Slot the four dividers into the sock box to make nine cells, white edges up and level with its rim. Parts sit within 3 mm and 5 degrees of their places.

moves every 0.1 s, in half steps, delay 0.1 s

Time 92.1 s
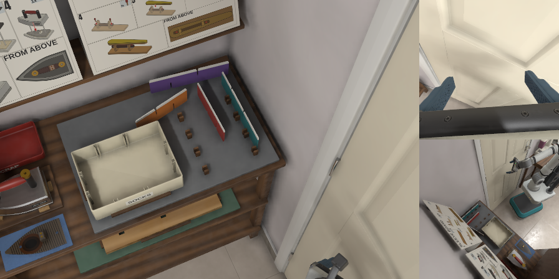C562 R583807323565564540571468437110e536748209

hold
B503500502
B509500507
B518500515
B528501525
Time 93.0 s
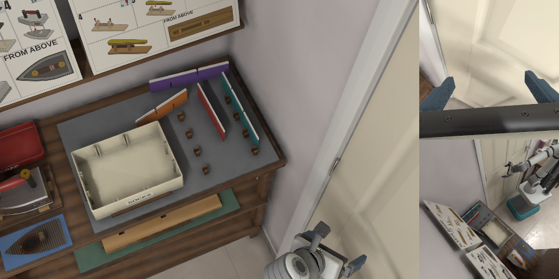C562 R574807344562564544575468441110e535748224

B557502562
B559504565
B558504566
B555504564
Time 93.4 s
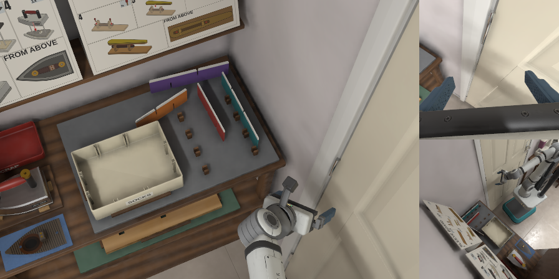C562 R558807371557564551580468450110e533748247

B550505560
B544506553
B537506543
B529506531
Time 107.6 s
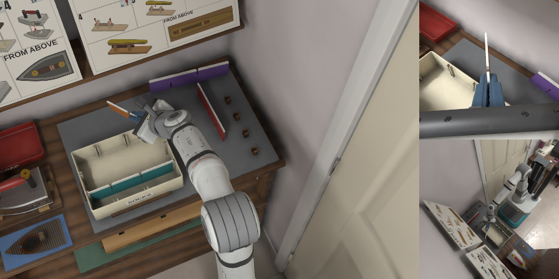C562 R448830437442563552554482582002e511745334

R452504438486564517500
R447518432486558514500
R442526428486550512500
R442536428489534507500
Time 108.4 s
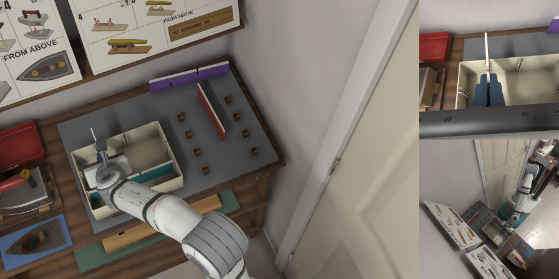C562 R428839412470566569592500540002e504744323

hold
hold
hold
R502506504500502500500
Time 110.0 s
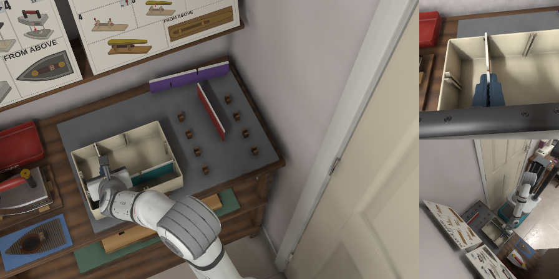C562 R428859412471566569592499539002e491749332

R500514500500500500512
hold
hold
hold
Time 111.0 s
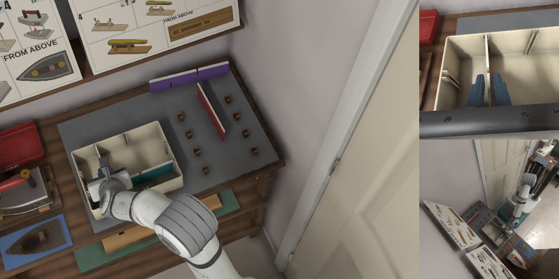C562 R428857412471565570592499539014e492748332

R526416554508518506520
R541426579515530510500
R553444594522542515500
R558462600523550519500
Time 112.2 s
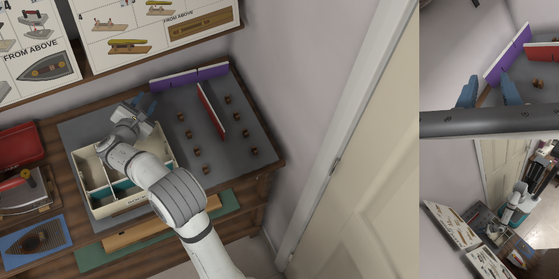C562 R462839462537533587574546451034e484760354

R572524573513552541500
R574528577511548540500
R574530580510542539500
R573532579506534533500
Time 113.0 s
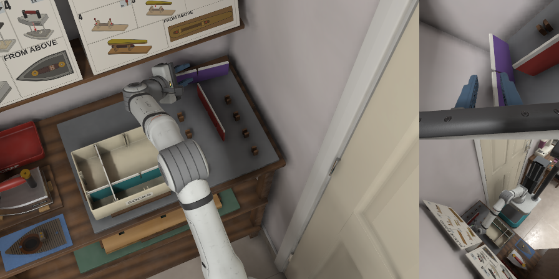C562 R487851490559545567520572433034e487776377

hold
R500498500
R500500500500500500500
R499502502497500500500
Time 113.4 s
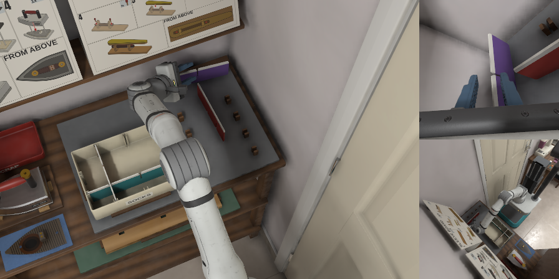C562 R489852492558545567520572434034e487778379

R498512506484500495500
R497522510469500491500
R496534515459500487500
R496536515454500486500
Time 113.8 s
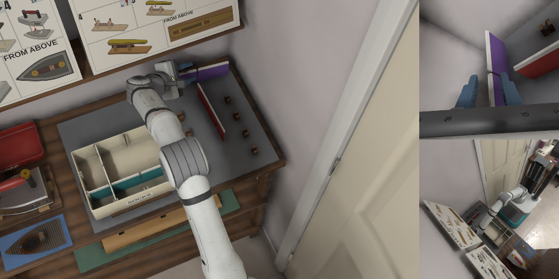C562 R488856493561552560523561424034e487781381

R496534515459500487500
R497526510466500488466
R500516500478500492500
R502508488
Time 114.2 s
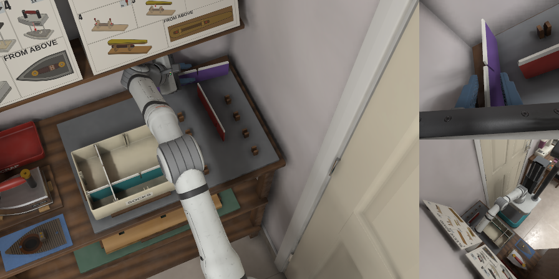C562 R488862496566561544527536411034e484793389

R506504479
R507504475500498500500
R507504482
hold
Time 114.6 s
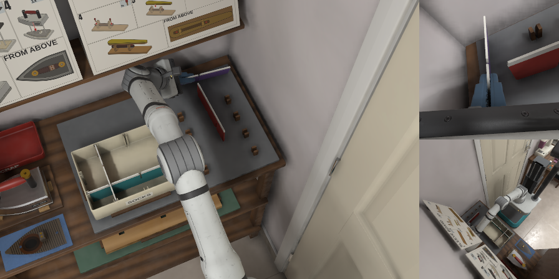C562 R489863492566562543528534410003e485791388

hold
hold
R497488497511500506500
R494472495522500510500
R488452490537500517500
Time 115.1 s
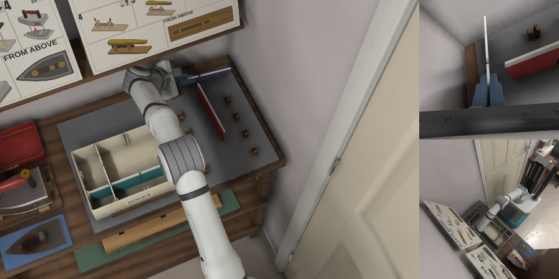C562 R489863491565561545527536411002e485789387

R485442483543500520500
R482428462533500514500
R479420440512500504500
R478424413491498495500
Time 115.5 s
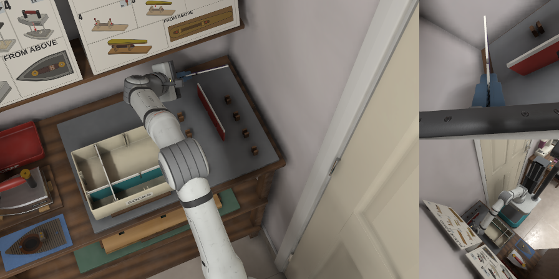C562 R485849486558554561522561424002e487773374

R477438394476496488500
R477456382465494482500
R475468377459494480500
R467478376457494480500
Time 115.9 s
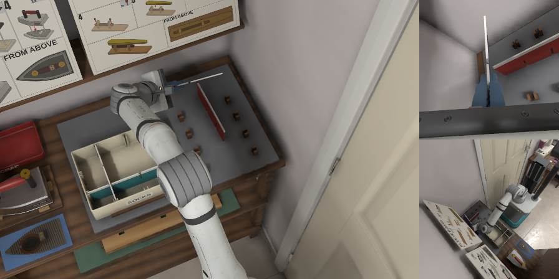C562 R480838464561559554530546416002e488761359

R454484378455496482500
R437490387457496483500
R422498396461496484500
R408506408467496486500
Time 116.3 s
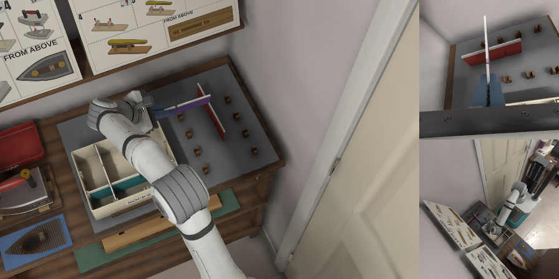C562 R472834443566564540536520409002e485758352

R397512420472498490500
R400516433
R411520444491500498500
R433524459
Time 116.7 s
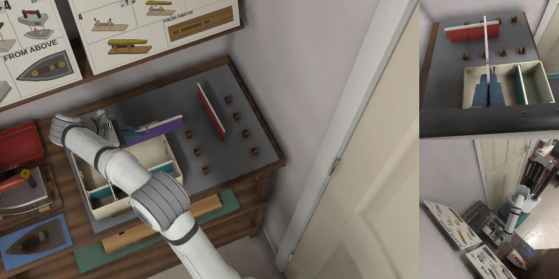C562 R452836426569565530539501408002e475762350

R454528474
R479520488
R492508494
hold
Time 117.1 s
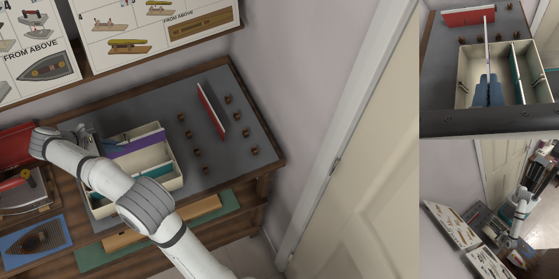C562 R442840420570565529539499408002e468766349

hold
R502504501500498500500
R502508501
R503514500
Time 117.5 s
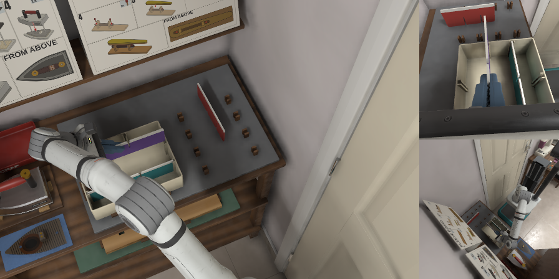C562 R442841420569566529539499408002e468766349

R502518501
R500524500
R500530500
R500538500
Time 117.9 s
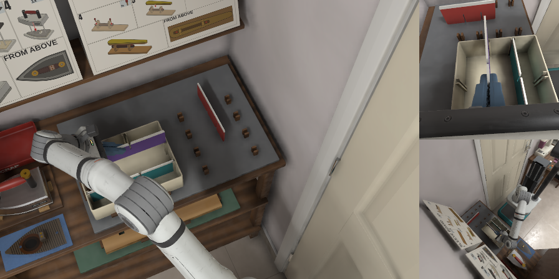C562 R442845420569566530540499408002e468767350

R500542500
R500546500
R500546500
R500540500
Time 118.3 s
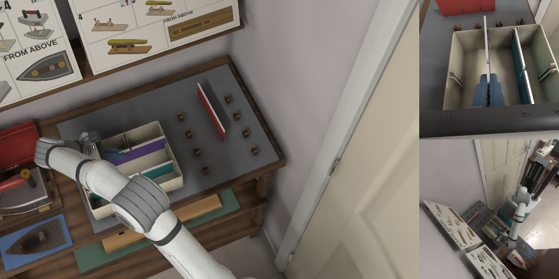C562 R442853420570566530540499408002e465770352

R500534500
R500524500
R500514500500500500512
hold
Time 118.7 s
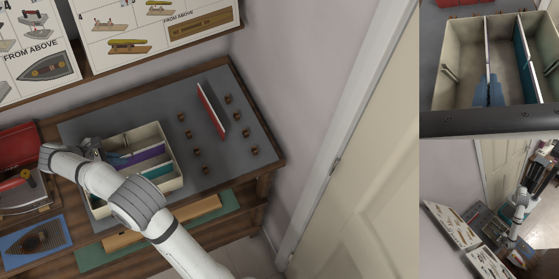C562 R442861420569566530540499408002e463772354

hold
hold
hold
hold
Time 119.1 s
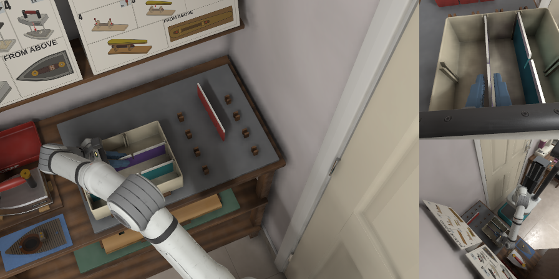C562 R442861420570566530540499408014e463773354

hold
R504474501503496503500
R508446506509490505500
R520422516517474508500
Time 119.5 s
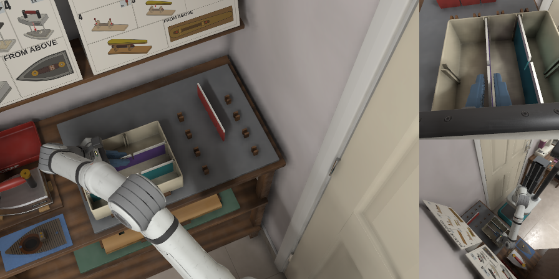C562 R443858421568566532541501409014e464771353

R533416529521460509512
R547420543522446508500
R555434552521440506500
R559454555517434504500
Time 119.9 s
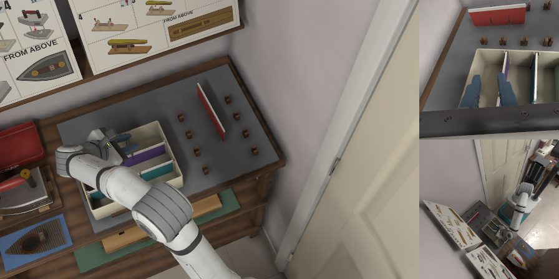C562 R450842428550563559566516427026e478757343

R563466553514432501500
R564480551508432496500
R565490553503434493500
R565500553498436490500
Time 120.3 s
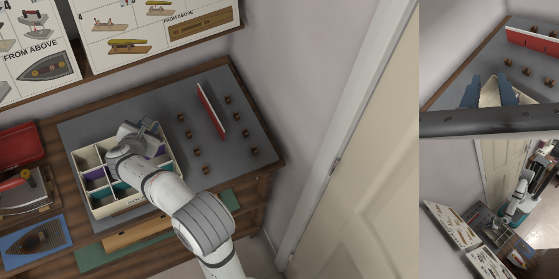C562 R463836439516558580592520467026e498747334

R568508550492436488500
R572516548486438486500
R575522547483442483500
R576526546479448481500
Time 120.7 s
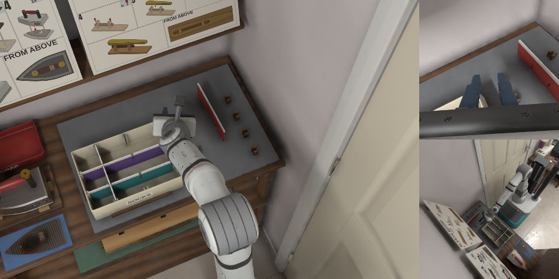C562 R477838449486563576599511509026e510745333

R577530544478454480500
R582532545478464480500
R583534546481472482500
R571534539486484489500
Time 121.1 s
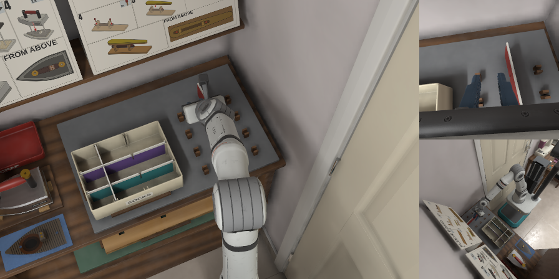C562 R496845459474578557592502540026e516750347

R553532530492492494500
R527520517
R511510506498500499500
hold
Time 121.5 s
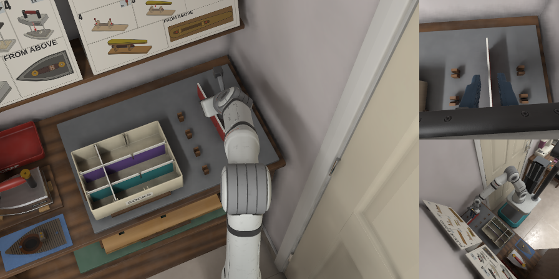C562 R503850463474581553590501543026e519752354

hold
hold
hold
R498512499501502498500
R496528499
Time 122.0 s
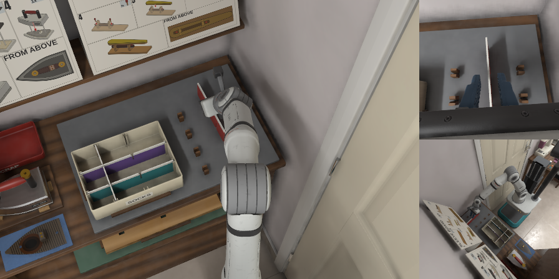C562 R503851463475581553591500542026e519752354

R497542500
R500546500
R501542498
R500534500500500500474
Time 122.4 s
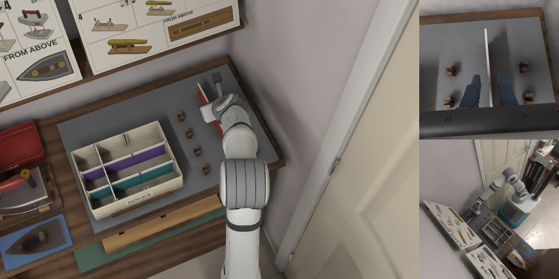C562 R503859463475581553591500542026e518754357

R500520500
R500512500
hold
hold
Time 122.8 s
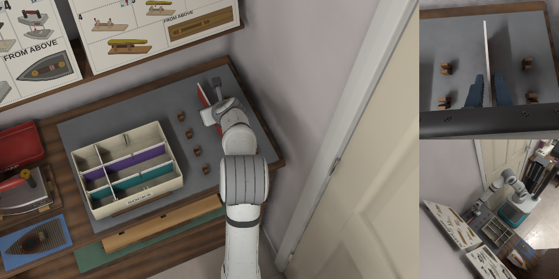C562 R502863463475581553591500542007e518756360

hold
hold
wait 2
R498474499
R492446494504500501500
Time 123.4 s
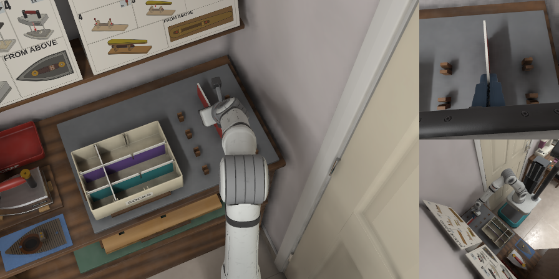C562 R502863463475581553591500542002e518756360

R474416481515502504500
R455404469523504506500
R438416455526504506500
R430438446522506505500
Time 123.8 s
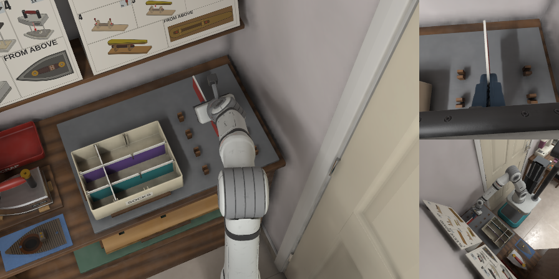C562 R497848460474575561591498541002e517750348

R425460440516508503500
R420468433510510500500
R431480442506510499500
R451490458500506500500
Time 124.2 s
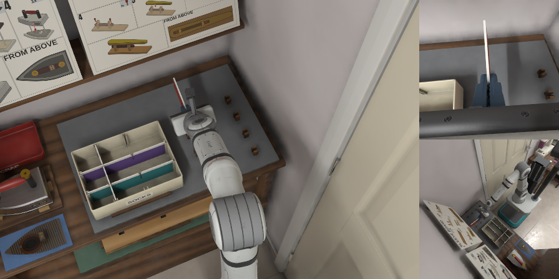C562 R482838448477567571594495535002e514745332

R469498472496502499500
R473498473494502498500e496496486
R472496475494502498500e499504482
R467498468494502498500
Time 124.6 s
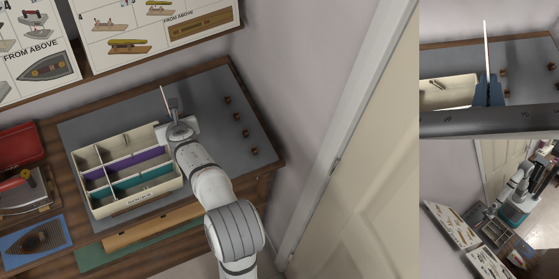C562 R474836441480567572595494532002e512742328

R451492453488500498500
R436502439483498499500
R422508427477494500500
R416510422477490500500
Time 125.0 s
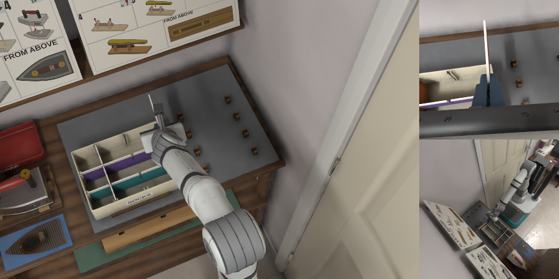C562 R465836432482572566595495532002e512743323

R426516433480488502500
R446524452489490501500
R470522471494494501500
R487512487497498500500
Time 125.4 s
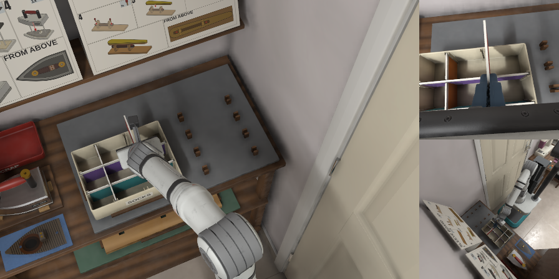C562 R451839419478580555592499539002e510743322

hold
hold
hold
R500504503
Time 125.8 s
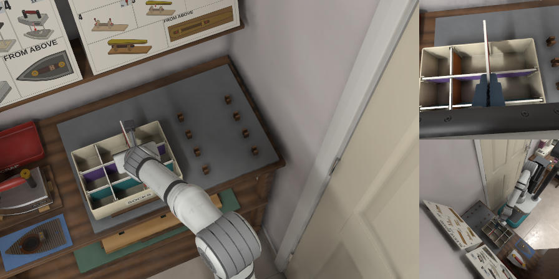C562 R449841417477581554592500539002e509743322

R500510503
R500518503497500500500
R500522500
R500526500
